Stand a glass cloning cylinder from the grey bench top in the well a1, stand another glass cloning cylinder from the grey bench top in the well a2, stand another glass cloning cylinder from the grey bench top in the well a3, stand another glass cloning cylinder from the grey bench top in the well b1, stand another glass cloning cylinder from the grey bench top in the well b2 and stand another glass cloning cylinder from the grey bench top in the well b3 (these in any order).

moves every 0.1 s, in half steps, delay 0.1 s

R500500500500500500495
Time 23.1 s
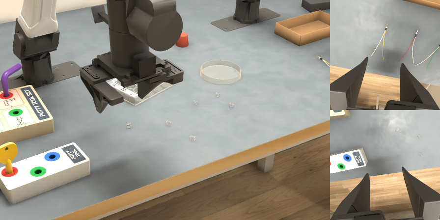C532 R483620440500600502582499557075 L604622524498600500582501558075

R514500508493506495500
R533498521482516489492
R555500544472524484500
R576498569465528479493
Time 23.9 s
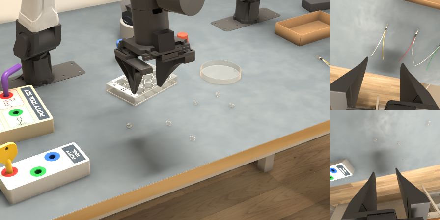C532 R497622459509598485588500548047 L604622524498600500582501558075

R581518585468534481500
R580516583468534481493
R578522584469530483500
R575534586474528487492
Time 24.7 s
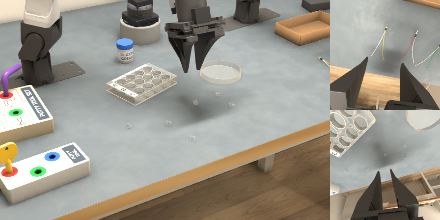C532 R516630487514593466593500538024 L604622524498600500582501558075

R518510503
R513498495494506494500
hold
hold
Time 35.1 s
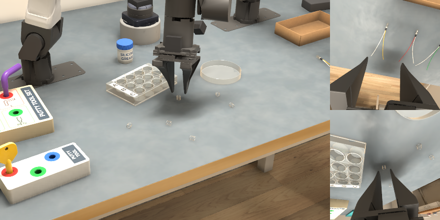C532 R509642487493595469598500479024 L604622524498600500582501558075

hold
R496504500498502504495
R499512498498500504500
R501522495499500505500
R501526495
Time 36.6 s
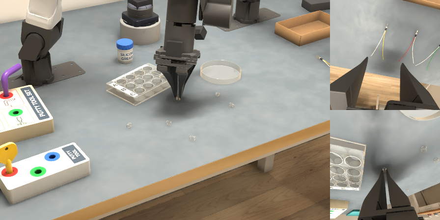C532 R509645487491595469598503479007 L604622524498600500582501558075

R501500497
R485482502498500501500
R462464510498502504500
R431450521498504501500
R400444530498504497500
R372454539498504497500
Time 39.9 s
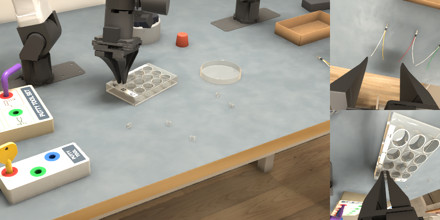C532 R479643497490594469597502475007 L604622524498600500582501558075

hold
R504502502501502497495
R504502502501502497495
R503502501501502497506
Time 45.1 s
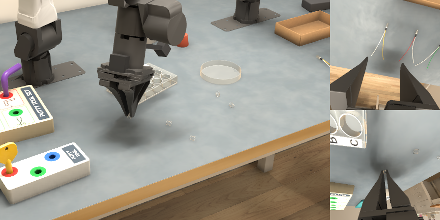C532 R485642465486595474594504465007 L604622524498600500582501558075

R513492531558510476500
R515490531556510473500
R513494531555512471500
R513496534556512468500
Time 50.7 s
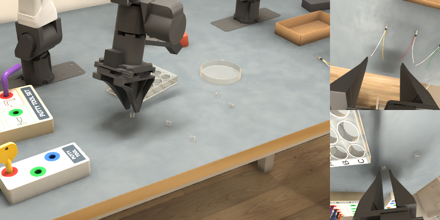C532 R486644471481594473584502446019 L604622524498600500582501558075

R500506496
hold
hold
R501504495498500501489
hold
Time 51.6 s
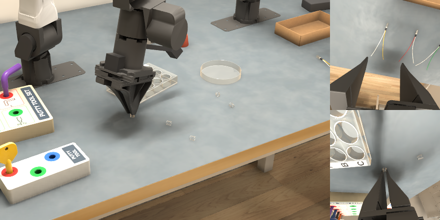C532 R486645471479594474584503446007 L604622524498600500582501558075

R500492500498494501500
R498472508498486501500
R491458524499476503500
R484454541500466504500
R483454556500456504500
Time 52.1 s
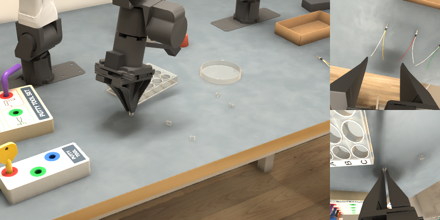C532 R485642473481594473588504452006 L604622524498600500582501558075

R484464565500452504500
R484476573501450502500
R487486581502450499500
R488492583501450495500
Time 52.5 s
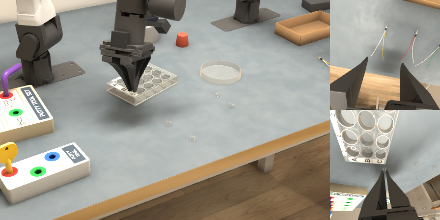C532 R485637483489594469596502473007 L604622524498600500582501558075

R491494586502450492500
R492500583501456490500
R495506576499462489500
R495512563498472492500
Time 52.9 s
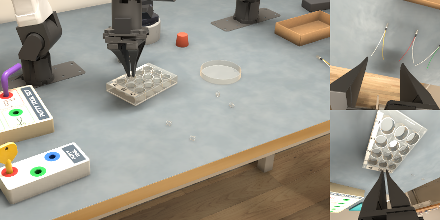C532 R484636495501594467600498497007 L604622524498600500582501558075

R494520545497484495500
R494520526496494498500
hold
R501506502
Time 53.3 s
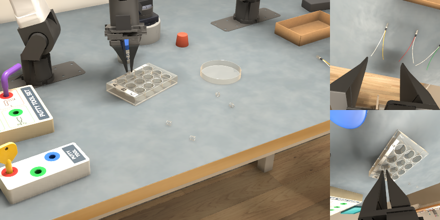C532 R483639501504594467600498505006 L604622524498600500582501558075

R507500496
R509498495
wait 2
R510500497498502497500
R511504496498504497500
R511510496497504499500
R510514497498504501500
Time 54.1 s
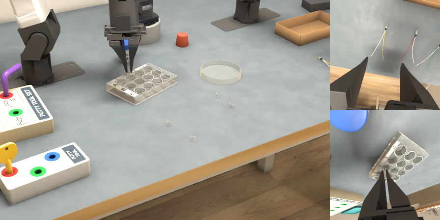C532 R483639501504594467600497504007 L604622524498600500582501558075

R507518496498504504500
R507520496499504505500
R504518495499504505500
R502518496499504505500
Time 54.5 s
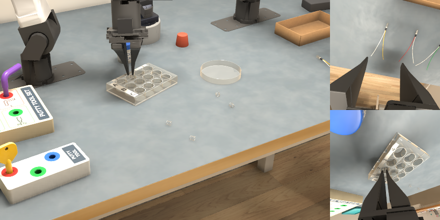C532 R484641501501594467600500503006 L604622524498600500582501558075

R502514496498502504500
R502512496
hold
R505506497
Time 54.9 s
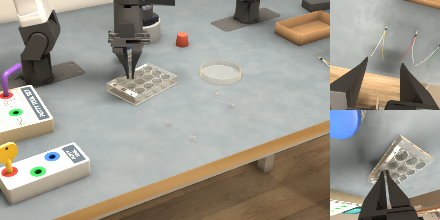C532 R484643501499594467600502503006 L604622524498600500582501558075

hold
R502504496
hold
hold
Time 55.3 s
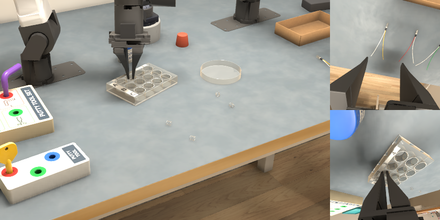C532 R484643501499594467600502503006 L604622524498600500582501558075

R502502496497502499503
hold
hold
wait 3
R502502496497502499497
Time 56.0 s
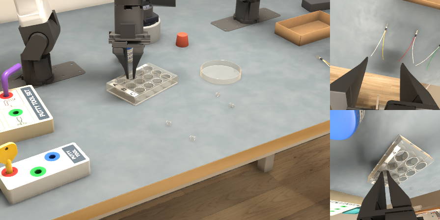C532 R484643501499594467600502503009 L604622524498600500582501558075

hold
hold
R502502496497502499505
R500498496
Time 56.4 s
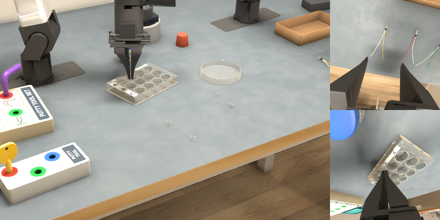C532 R484643501499594467600502503005 L604622524498600500582501558075

R494488497498498497500
R491478496497496495500
R491466492495496491500
R508464486488498491500
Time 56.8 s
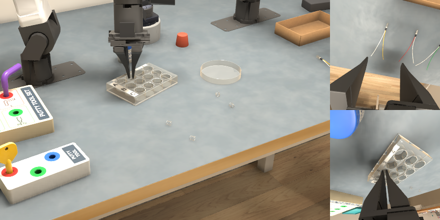C532 R484641501502594467600499503005 L604622524498600500582501558075

R541466479475500496500
R585474472465500499500
R630480469459500496500
R650490465458502494519
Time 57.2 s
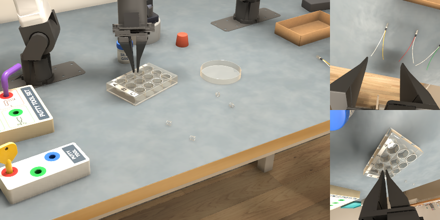C532 R492637499503590457600500505005 L604622524498600500582501558075

R651498462457502493500
R648504461458500494500
R640508463460500498500
R632512468464498498500
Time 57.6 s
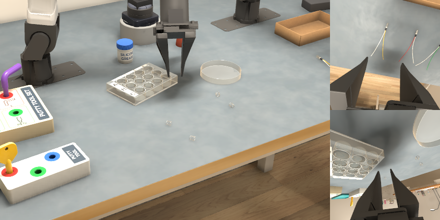C532 R513638495503581442600500506024 L604622524498600500582501558075

R622514476471498494500
R599516480477498492500
R572516482485500495500
R548514484492500498500
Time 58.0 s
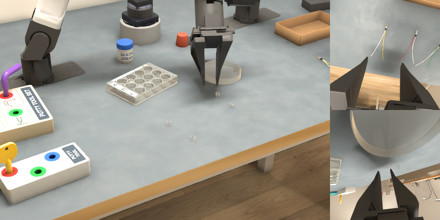C532 R528641492505575434600499506024 L604622524498600500582501558075

hold
R517504490
R509498492
R507496492
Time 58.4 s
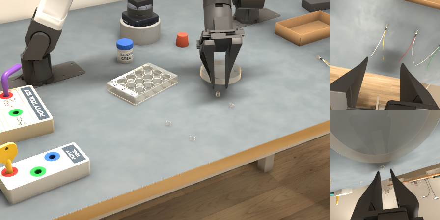C532 R531641492505574433600499506024 L604622524498600500582501558075

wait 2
R499510491496498505500
R493522492494498510495
R491532492494498513500
R489536493495498515500
R489534493
R492524493496498509500
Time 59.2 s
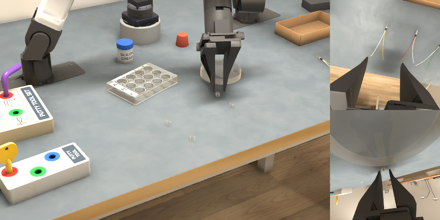C532 R530644492503574433600502507019 L604622524498600500582501558075

hold
R494516494497498506489
hold
R496516493497498506497
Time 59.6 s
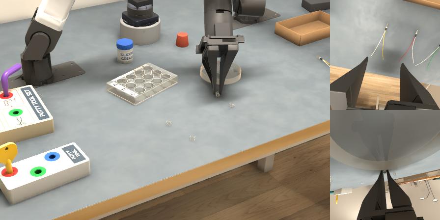C532 R530645492502574433600503507007 L604622524498600500582501558075

hold
R495506496503500505500
R495486503515502503500
R488476507529504502500
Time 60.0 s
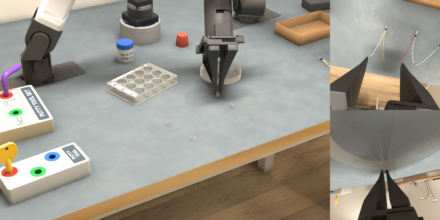C532 R530645491502574433600504507007 L604622524498600500582501558075

R475474509543506503500
R467474510552508502500
R461474513556510500500
R460480514558508501500
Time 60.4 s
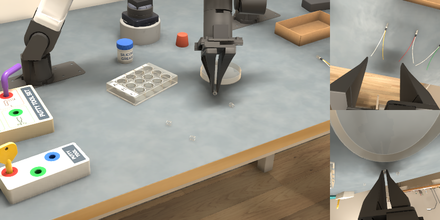C532 R527642491499585447600503502007 L604622524498600500582501558075

R456488516559508503500
R457490518561508502500
R459488517560508500500
R460484518560508496500
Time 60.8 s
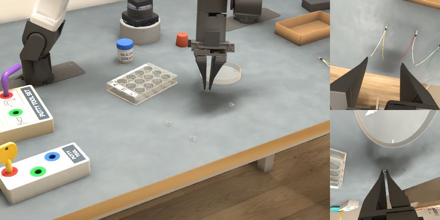C532 R522642490495595470600504496007 L604622524498600500582501558075

R462482517559506494500
R464482518558506492500
R468484516557506491500
R472486516556506489500
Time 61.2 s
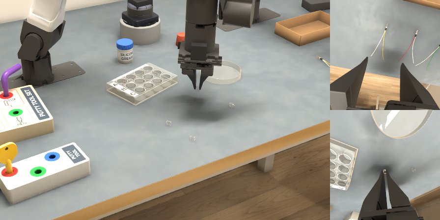C532 R517641490496600494600503491007 L604622524498600500582501558075

R476486514555506483500
R477492513556506482500
R475502512556508482500
R478506510556508482500
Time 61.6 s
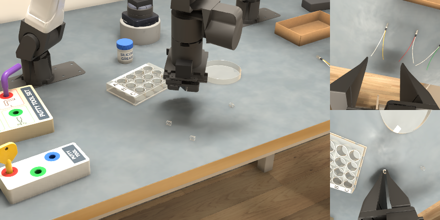C532 R513642489501598519599502485007 L604622524498600500582501558075

R478508510554508481500
R480512509548508484500
R481518506540506489500
R483518507529504495500
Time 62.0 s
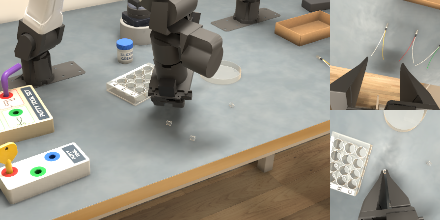C532 R509643489508592539598500479007 L604622524498600500582501558075

R490514506
R499506505511500496500
R504500502506500494500
R504498500503500494500
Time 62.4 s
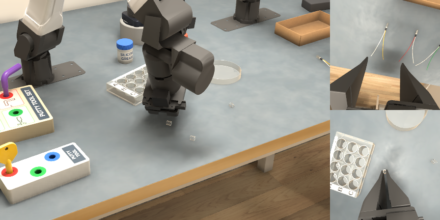C532 R508643489510589544598500478007 L604622524498600500582501558075

hold
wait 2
R496508505506500503500
R490516510509500508500
R489522513511500512500
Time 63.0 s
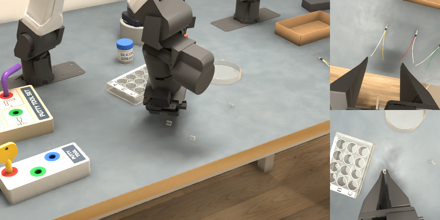C532 R508643489510589544598499478007 L604622524498600500582501558075

R487524514512502514500
R491520512
R493512508508502507513
hold
